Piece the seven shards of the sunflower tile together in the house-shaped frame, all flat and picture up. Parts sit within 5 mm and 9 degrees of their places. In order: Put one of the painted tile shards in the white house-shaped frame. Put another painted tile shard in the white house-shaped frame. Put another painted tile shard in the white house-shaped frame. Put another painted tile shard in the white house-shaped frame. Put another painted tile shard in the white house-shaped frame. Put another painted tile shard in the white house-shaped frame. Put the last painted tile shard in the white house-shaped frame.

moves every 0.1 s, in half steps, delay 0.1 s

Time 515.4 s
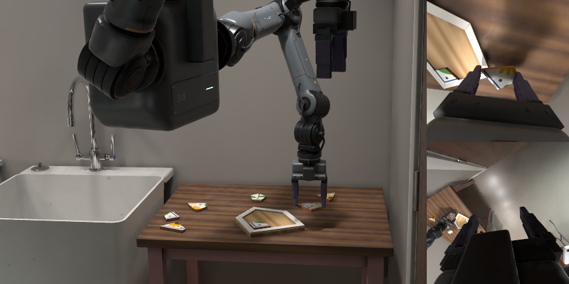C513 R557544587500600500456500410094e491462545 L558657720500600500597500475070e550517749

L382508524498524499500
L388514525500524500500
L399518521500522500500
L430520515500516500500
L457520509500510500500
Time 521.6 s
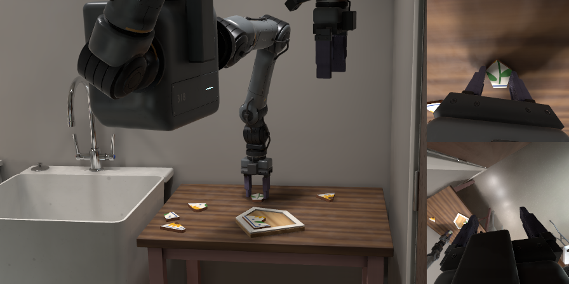C513 R557544587500600500456500410094e491462545 L531669789500600500591500458052e543532754

L500464500
L498478499
hold
hold
hold
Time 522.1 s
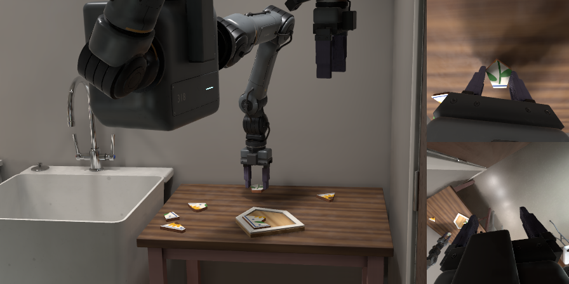C513 R557544587500600500456500410094e491462545 L530663789500600500591500458052e544528753

L503494484500498500500
L504486462500492500500
L508478433500486500500
L508476407500482500500
L509478390500478500500
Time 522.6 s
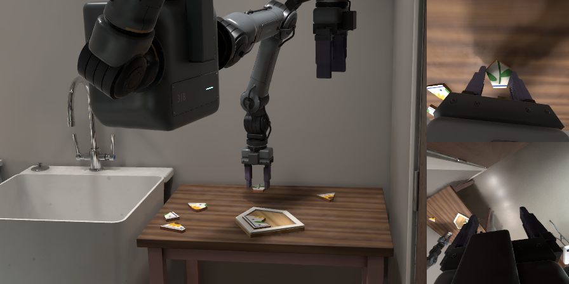C513 R557544587500600500456500410094e491462545 L532660778500600501594500465052e548520750

L511482382497476501500
L512490380497476501500
L510496380499476502500e506484492
L509502381500476500500e503500497
L511508382500476500500e501514503
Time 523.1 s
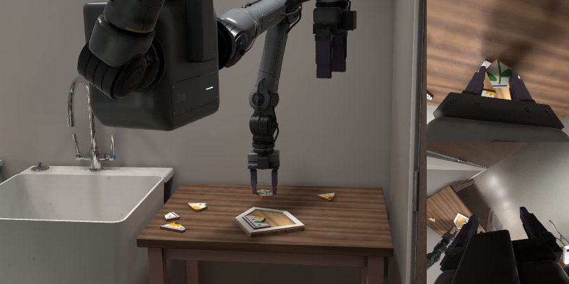C513 R557544587500600500456500410094e491462545 L535657745500600500599500488052e550513747

L510514389499478502500
L510518399500480500500
L506520428500486500500
L503520458498492499500
L502514481498496499500
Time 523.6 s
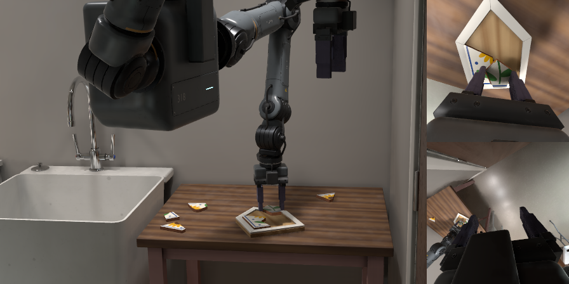C513 R557544587500600500456500410094e491462545 L537661720500600500600500505052e548523751

L500508496
L500504500
hold
hold
L499506502
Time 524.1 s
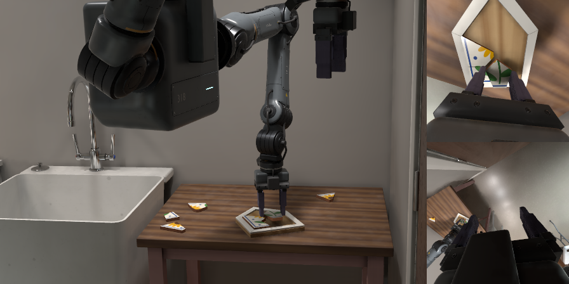C513 R557544587500600500456500410094e491462545 L537663718500600500600500506052e548524751

L499514502
L498518499
L498516499
L495510496
L492506492500500500514
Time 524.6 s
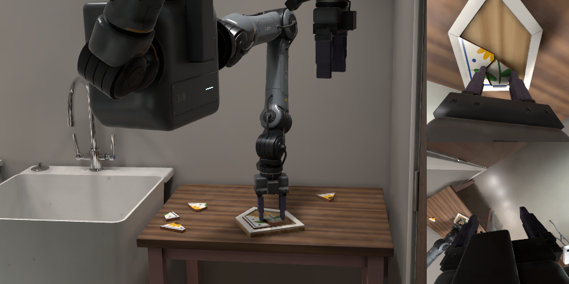C513 R557544587500600500456500410094e491462545 L536667718500600500600500506052e546529752

L494504495500500500506
hold
hold
hold
hold
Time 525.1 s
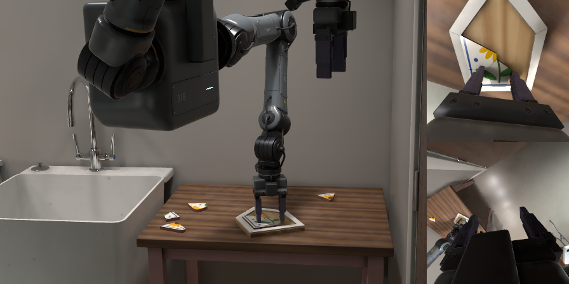C513 R557544587500600500456500410094e491462545 L536667718500600500600500506058e546530753

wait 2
L501490503
L506480507500502500518
L521474527500504500500
L536470547500506500500
L552474569500508500500
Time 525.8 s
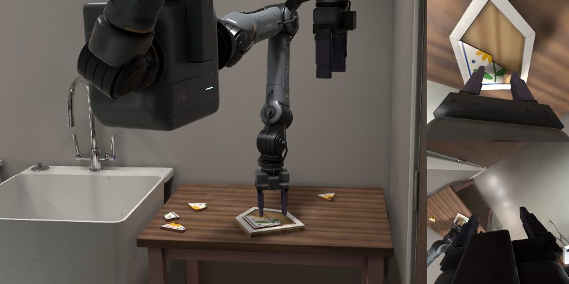C513 R557544587500600500456500410094e491462545 L540662723500600500600500504069e548521750

L564480583500510500500
L569486590500512500500
L569490590500512500500
L569494590500512500500
L569496592500512500500
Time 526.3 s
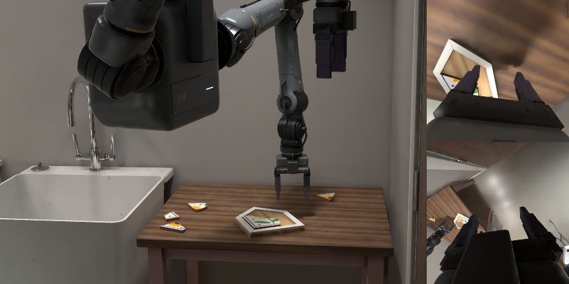C513 R557544587500600500456500410094e491462545 L559658748500600500600500493076e550513748

L569500590500512500500
L569506590500512500500
L569510590502512501500
L569512592503510499500
L563516585501510498500
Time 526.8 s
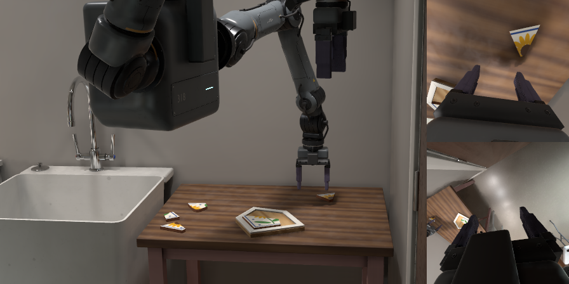C513 R557544587500600500456500410094e491462545 L578660773500600500598500482076e549523750

L555518573500510500500
L539520550
L522518529503502499500
L508516512
L503510503
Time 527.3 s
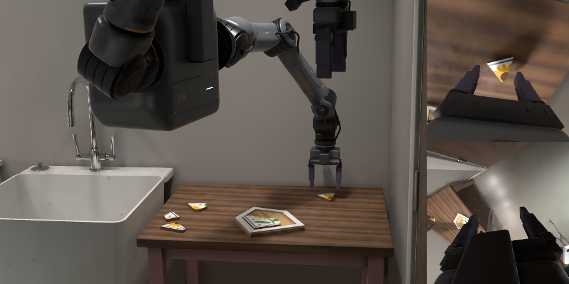C513 R557544587500600500456500410094e491462545 L587665785500600500597500477076e545538753

hold
hold
hold
L501510503500506500500
L501522503500508500500
L498528499500506500500
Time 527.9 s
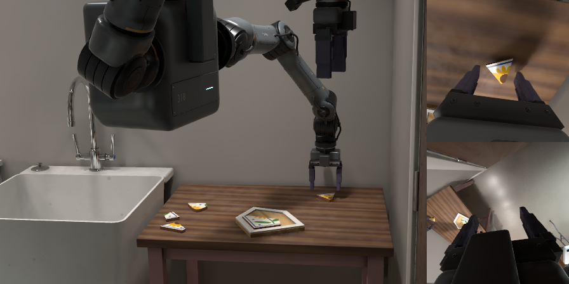C513 R557544587500600500456500410094e491462545 L587667786500600500597500474076e543543754

L500526500500504500473
L500518500
L501510498
hold
hold
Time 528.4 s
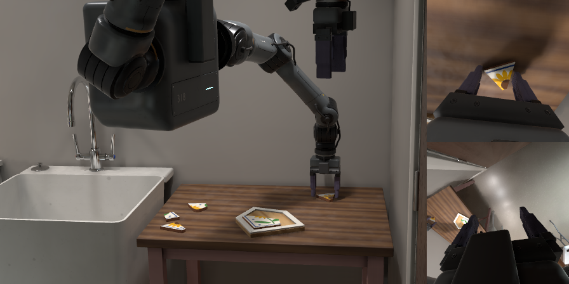C513 R557544587500600500456500410094e491462545 L587672785500600500596500472057e542549753

hold
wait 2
L499484502500500500490
L499468502
L504460502
L501464498
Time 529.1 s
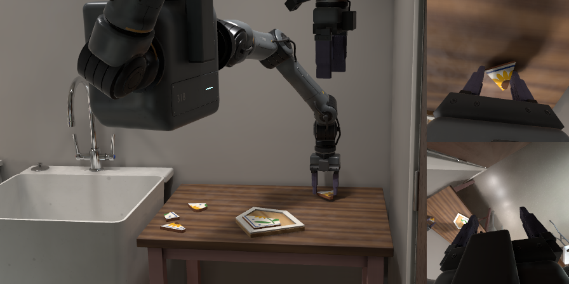C513 R557544587500600500456500410094e491462545 L587667786500600501596500472057e544541753

L498478499
hold
hold
hold
hold
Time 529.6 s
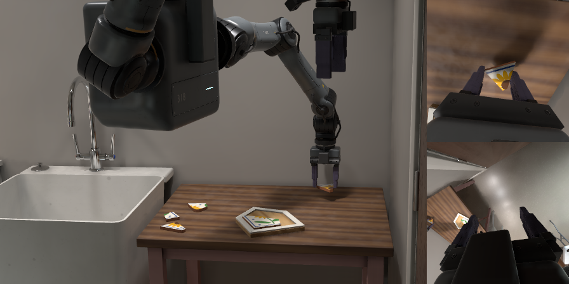C513 R557544587500600500456500410094e491462545 L587663785500600500596500472056e546536753

hold
L489496491500496500500
L473488477500490500500
L450482460500482500500e526428481
L430478445500474500500
L416478434498470499500
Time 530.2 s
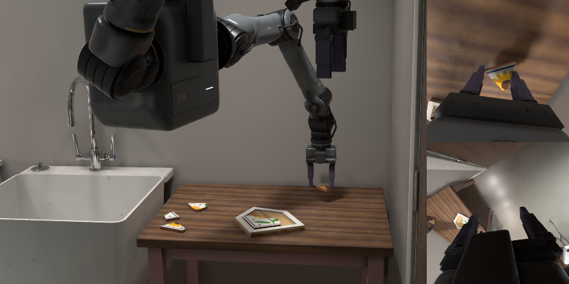C513 R557544587500600500456500410094e491462545 L579661779500600501598500482056e550523750

L411482430498468499500
L407486428499466502500
L408492426499466502500
L409498429498468499500
L409502429498468499500
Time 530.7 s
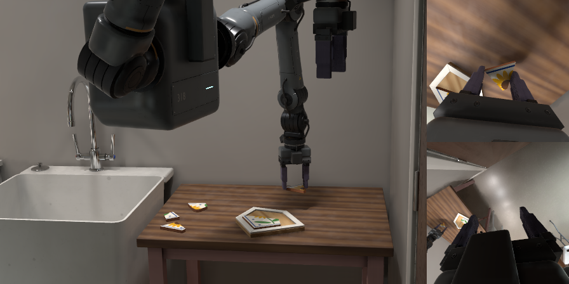C513 R557544587500600500456500410094e491462545 L554657759500600501599500514056e550512747

L410506427499468502500
L409512429499468502500
L416516434500470500500
L426518441500474500500
L449518458499482502500
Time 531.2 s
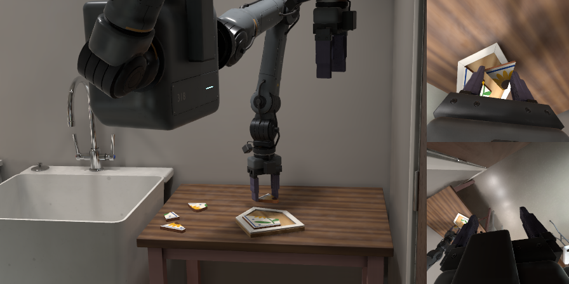C513 R557544587500600500456500410094e491462545 L530660740500600500591500542056e547518750

L469516477499488502500
L486512492
L497508497
L502504501
hold
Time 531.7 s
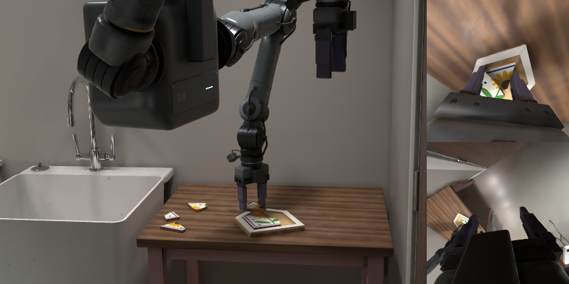C513 R557544587500600500456500410094e491462545 L524663735499600500587500549056e546522752

hold
hold
L502506501
L502514501
L500518500
L500516500
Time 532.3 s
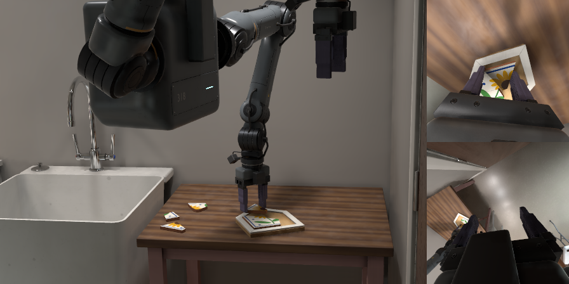C513 R557544587500600500456500410094e491462545 L524665736499600500587501549056e545524753

L496510498501500498500
L493506497501500498514
L492504499500500500506
hold
L500498500
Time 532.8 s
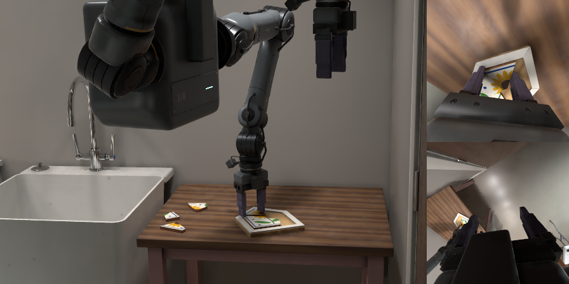C513 R557544587500600500456500410094e491462545 L523667735500600500587500549063e545527753

hold
hold
hold
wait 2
L496492498500496500500
L488482497500490500528
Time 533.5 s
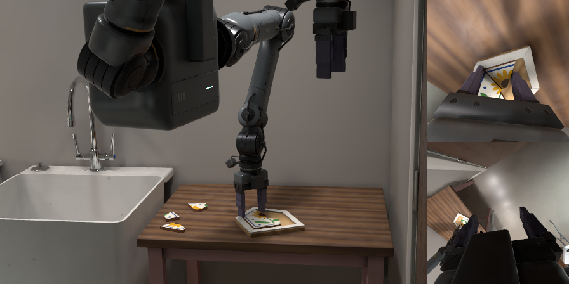C513 R557544587500600500456500410094e491462545 L523667735500600500587500549062e545526753

L466472492500474500500
L441466485500454500500
L417472480500434500500
L401482478500418500500
L393490474500414500500
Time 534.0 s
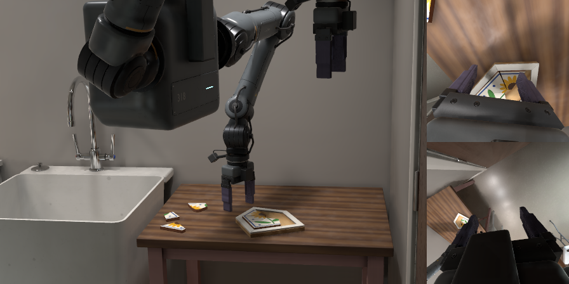C513 R557544587500600500456500410094e491462545 L508660731500600500559500581090e543528754

L393494474500414500500
L393502474500414500500
L393510474500414500500
L399516475500420500500
L411520478501428498500
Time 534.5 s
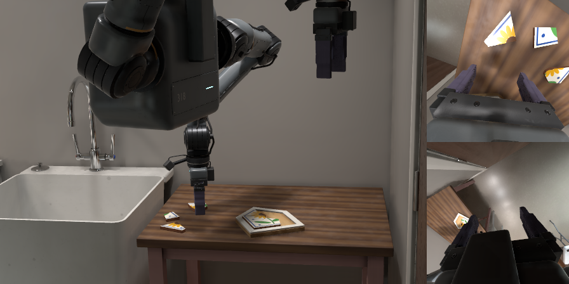C513 R557544587500600500456500410094e491462545 L478660724499600500479500598090e528550758

L438520486501450498500
L464520493500472500500
L488516497500488500500
L496510498500496500500
hold
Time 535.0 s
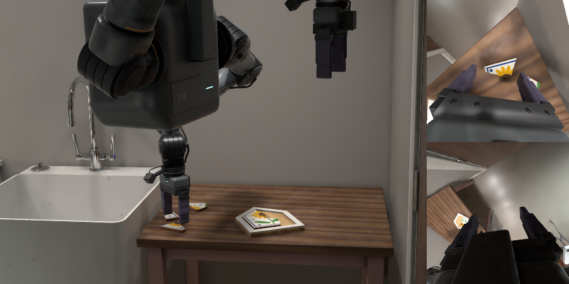C513 R557544587500600500456500410094e491462545 L466665721500600500447500585090e520559758

L500502500
hold
hold
L500510500
L499522502500498500500
L497528501
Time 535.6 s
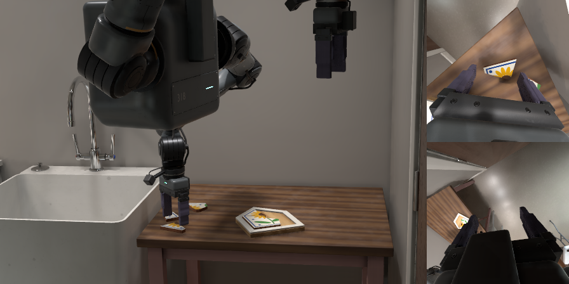C513 R557544587500600500456500410094e491462545 L466667722500600500447500585090e519560758

L499526502500500500472
L500518500
L500508500
hold
hold
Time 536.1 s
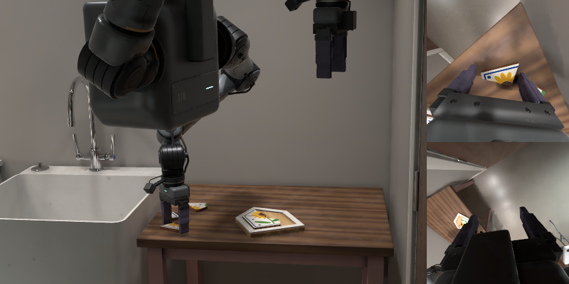C513 R557544587500600500456500410094e491462545 L466672722500600500447500585085e518562757

L500500500
hold
hold
hold
L500484500
L500468500
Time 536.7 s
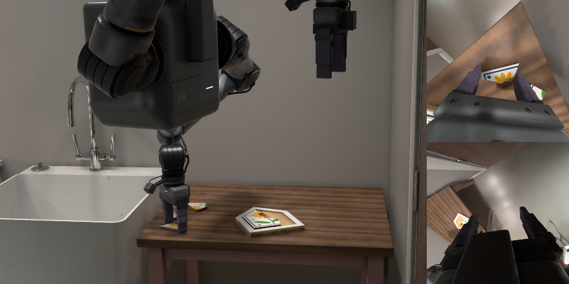C513 R557544587500600500456500410094e491462545 L466671722500600500447500585071e518561758

L500462500
L500464500
L500478500
hold
hold
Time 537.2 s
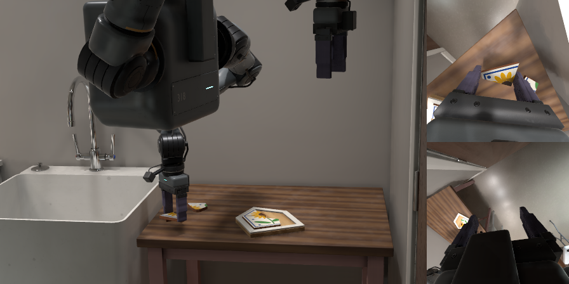C513 R557544587500600500456500410094e491462545 L466664722500600500447500585071e519558759

L512498503500512500500
L525494509500530500500
L544490513500554500500
L558486517500576500500
L568486519500586500500
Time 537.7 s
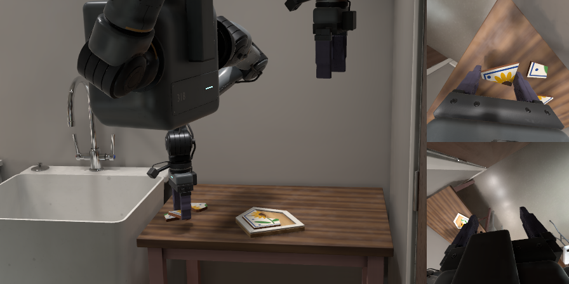C513 R557544587500600500456500410094e491462545 L475662724500600500484500599071e527551759

L570488520499590502500
L572490521500592500500
L572492521500592500500
L570494520500592500500
L573496522500592500500
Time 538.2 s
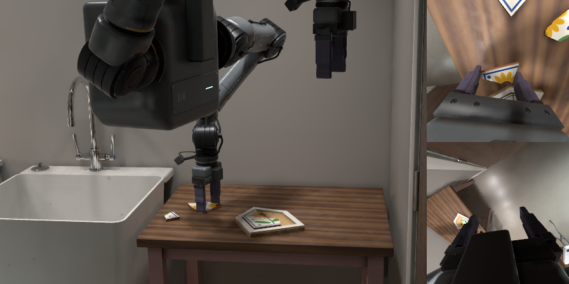C513 R557544587500600500456500410094e491462545 L494659730500600500566500575071e540534756

L572498521500592500500
L571502523500592500500
L571504523500592500500
L572506521500592500500
L572508521500592500500
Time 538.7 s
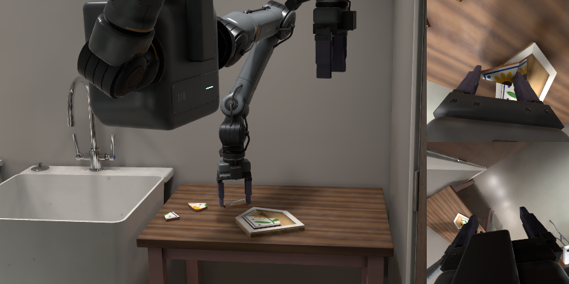C513 R557544587500600500456500410094e491462545 L514660736500600500600500495071e546522752

L572510521500590500500
L570510520501588498500
L564512518501582498500
L548510515500562500500
L531506509500540500500
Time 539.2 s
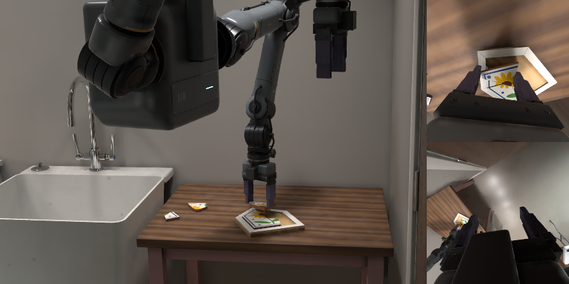C513 R557544587500600500456500410094e491462545 L532663741500600500568500427071e548519750

L514502504500520500500
hold
L500500500
hold
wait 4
L500508500
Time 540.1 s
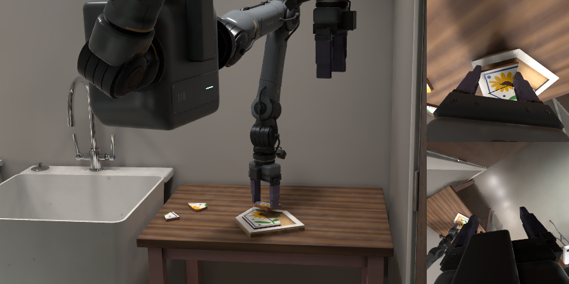C513 R557544587500600500456500410094e491462545 L534663742500600500561500421071e548519750

L502516501
L502518501
L500518500
L496516505
L494512508
